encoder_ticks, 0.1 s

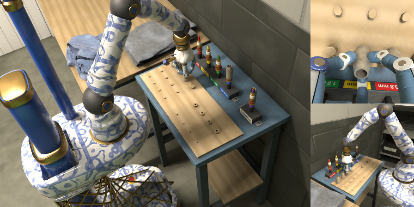R joints -17 30 1 110 -1 40 -46, 476 136 45, 0 0 -100, 43 91 0, 22, tips 0 -20 146, 16 9 146, -17 10 146. Torso joints 499. Base. Camera 1 -877 1101, 19 65 -74, 89 -43 -14
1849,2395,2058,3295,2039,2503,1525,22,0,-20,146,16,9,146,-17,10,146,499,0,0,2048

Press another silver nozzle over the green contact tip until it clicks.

1849,2394,2058,3295,2039,2504,1525,6,0,-3,138,-4,-3,134,2,-1,135,499,0,0,2048
